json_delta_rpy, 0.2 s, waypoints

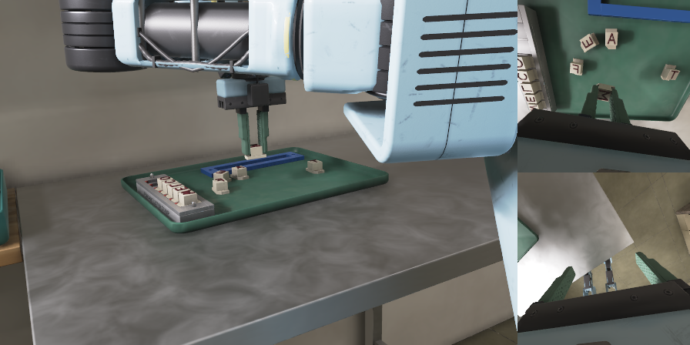R 406 -148 268, 0 0 -100, 0 -100 0, 110. L 476 374 83, 0 0 -100, 28 -96 0, 21. Base. Camera -366 417 263, 96 -5 -26, -7 -100 -5

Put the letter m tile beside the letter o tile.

{"right": {"position": {"x": 0.1, "y": 0.0, "z": -0.1}}, "left": {"position": {"x": -3.8, "y": 53.1, "z": -0.3}, "rotation": {"roll": 0.4, "pitch": -0.3, "yaw": 3.0}, "grip": 0.00}, "base": {"forward": 0.0, "left": -0.1, "turn_left": 0.0}}
